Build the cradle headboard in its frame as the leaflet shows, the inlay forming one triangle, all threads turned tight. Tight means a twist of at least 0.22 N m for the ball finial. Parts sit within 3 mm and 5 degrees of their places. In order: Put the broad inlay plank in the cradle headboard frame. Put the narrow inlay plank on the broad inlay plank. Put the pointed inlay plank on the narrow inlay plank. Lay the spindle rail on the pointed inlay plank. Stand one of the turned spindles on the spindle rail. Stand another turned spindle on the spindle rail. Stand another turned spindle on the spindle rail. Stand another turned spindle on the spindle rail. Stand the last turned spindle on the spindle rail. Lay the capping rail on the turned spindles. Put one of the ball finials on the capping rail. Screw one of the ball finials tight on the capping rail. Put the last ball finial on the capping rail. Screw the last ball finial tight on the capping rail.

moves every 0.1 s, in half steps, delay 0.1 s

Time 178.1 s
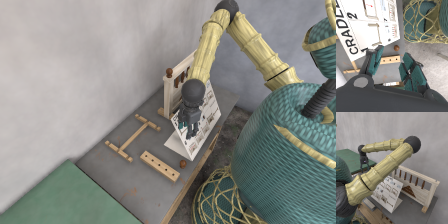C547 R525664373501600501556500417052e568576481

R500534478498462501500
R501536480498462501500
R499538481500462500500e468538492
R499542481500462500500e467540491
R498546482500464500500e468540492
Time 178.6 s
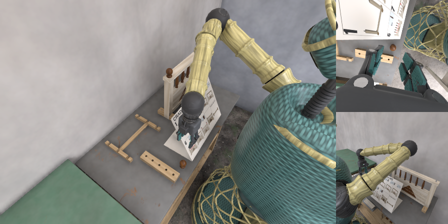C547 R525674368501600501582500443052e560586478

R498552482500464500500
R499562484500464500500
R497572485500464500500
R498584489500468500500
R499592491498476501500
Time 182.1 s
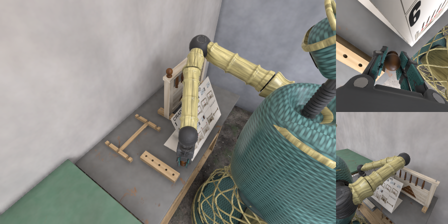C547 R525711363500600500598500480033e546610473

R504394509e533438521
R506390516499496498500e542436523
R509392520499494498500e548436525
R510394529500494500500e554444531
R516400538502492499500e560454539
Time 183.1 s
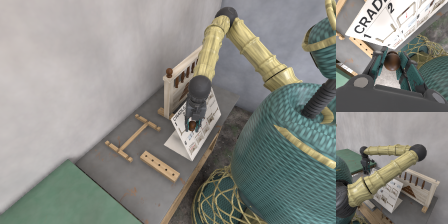C547 R533660386499600500600501497033e581586496

R530456598502482499500e603516563
R530464603501482497500e609522562
R530468603501482497500e609524554
R529470604502482499500e609526547
R527474605502484499500e607530541
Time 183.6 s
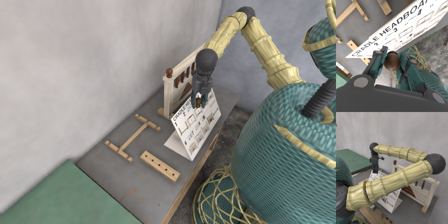C547 R541650413500600499599500514033e611592512

R526478608502484499500e606532535
R525478609502484499500e601534528
R523480610502484499500
R522482608502484499500
R523482610503484501500
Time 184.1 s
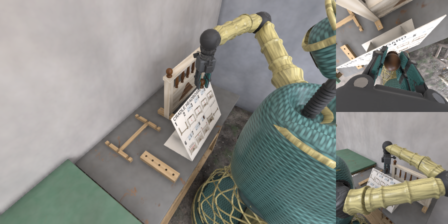C547 R547644439500600499596500527033e634599519

R523482610503484501500
R522484608502484499500e574532506
R520484609503484498500e568532505
R520486609503484498500e560526500
R522484608502484499500e558520497
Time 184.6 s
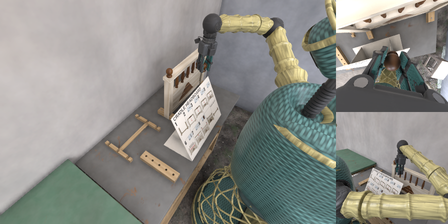C547 R553639472500600499590500543033e660609521

R522484608502484499500e554522498
R520484609503486501500
R520486609503486501500
R522486611502484499500e542496491
R522488611502484499500e537490490
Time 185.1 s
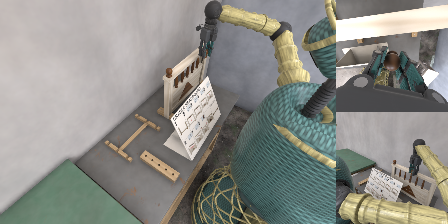C547 R559634501500600499583501556033e673612520

R523486610502484499500e527502494
R523488610503484501500
R521492611503484501500
R522498608502486499500
R519504600503486498500
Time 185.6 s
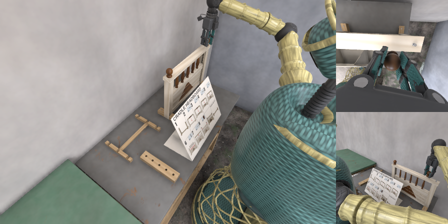C547 R565631531499600498574501567033e678613519

R514516575504490499500
R511522548503494501500
R505516521
hold
hold
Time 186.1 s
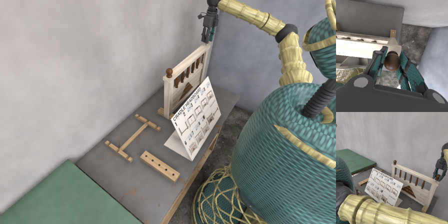C547 R567635543499600500570501571033e680615519

R499500498
hold
hold
hold
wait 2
R498500497
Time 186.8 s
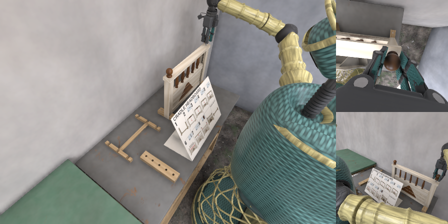C547 R567635543500600500570500571033e680615519

R499504496
R501508497
R501508497
R499508498
R499508498
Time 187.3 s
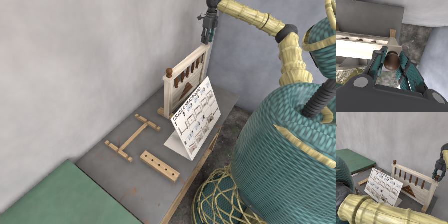C547 R567637542500600500570500571033e680615519

R499508498
R499510498
hold
R499502498
hold
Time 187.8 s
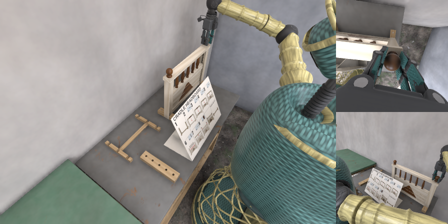C547 R567639542499600500570500571033e681616519

hold
R499502498500542500500e498504501
R499502498500584500500
R499502498500600500500
R499502498500602500500
R499502498500604500500e498502501
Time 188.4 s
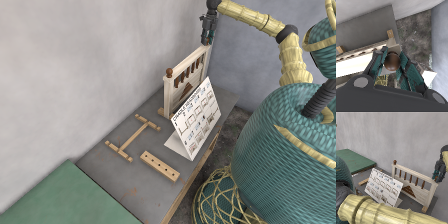C547 R567639542499600500598500520033e681615518

R499502498500604500500
R501502497500604500500
R501502497500604500500
R501502497500604500500
R501502497500604500500
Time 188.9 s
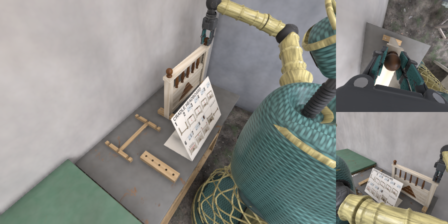C547 R567639543500600500572500430033e681614518

R502502496500602500500e500502500
R502502496500604500500
R502502496500602500500
R502502496500604500500
R501502494500602500500
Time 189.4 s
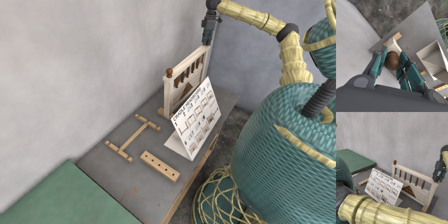C547 R567639543500600500484500401033e681613518

R501502494500602500500e504504499
R501502494500604500500
R501502494500604500500
R501502494500602500500
R500502493500604500500
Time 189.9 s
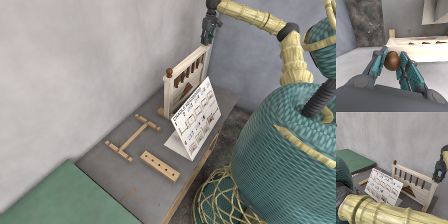C547 R567639543500600500409500458033e681612518

R500502493500602500500
R500502493500602500500e504502499
R498502494500602500500
R498502494500604500500
R498502494500604500500
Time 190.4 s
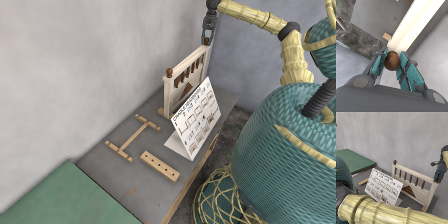C547 R567639543500600500414500550033e682611517

R498502494500602500500e502500499
R497502495500600500500
R497502495500574500500
R497502495500532500500
hold
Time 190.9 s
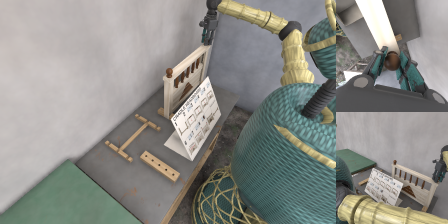C547 R568639543500600500476500597033e682610517

hold
R498502497500496500515
R498500497500484500500
R498500497500448500500
R498498497500414500500
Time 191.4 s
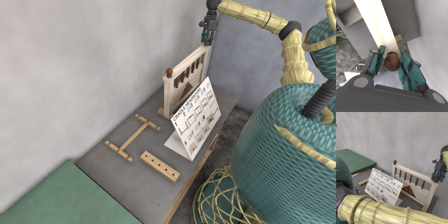C547 R567639542500600499459500591048e682610517

R499498498500400500500e495508503
R499498498500398500500
R499500498500398500500
R499498498501396502500
R499498498501396502500e501508502
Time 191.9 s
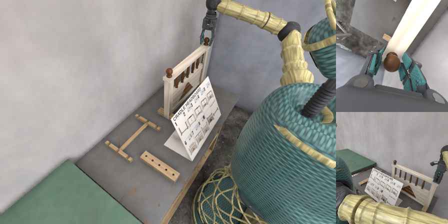C547 R567639542500600499402500519048e681611517

R501498497500396500500
R500500500500396500500
R499498498500396500500
R501498497502398499500e497508502
R499498498502396499500
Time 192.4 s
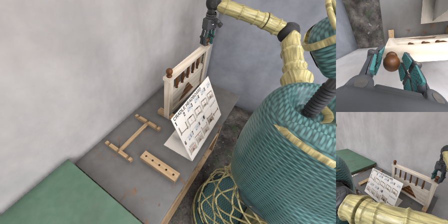C547 R567639542500600500430500429048e681613518

R500500500500396500500
R499500498500396500500
R499500498500396500500
R499498498500396500500e495510503
R499498498500398500500
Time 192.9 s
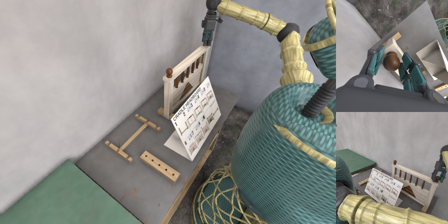C547 R567639542500600500521500402048e681614518

R499500498500396500500
R501500497500398500500
R501498497500396500500
R499498498500396500500e497508502
R499498498500398500500
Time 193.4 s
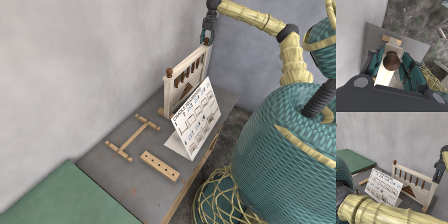C547 R567639542500600500593500463048e681615518

R499500498500396500500
R499498498500398500500
R499498498502398499500
R499500498502402499460e497508502
R499500498500434500460
